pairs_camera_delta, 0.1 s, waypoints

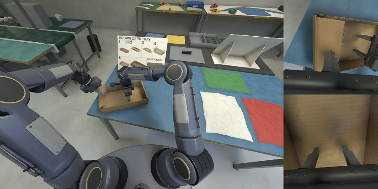R -102 14 767, 0 62 79, -26 -76 60, 60. L -264 -8 669, 33 51 79, 91 -41 -12, 0. Base. Camera 625, 0 -62 -78

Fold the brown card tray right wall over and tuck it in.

R: position x=+0 y=+6 z=+5 rotation rx=-0.3 ry=+0.4 rz=+0.7 grip=+1 | L: position x=-4 y=+3 z=+1 rotation rx=-0.1 ry=-0.2 rz=+0.0 grip=+28 | base forward=+0 left=+0 turn_left=+0.0
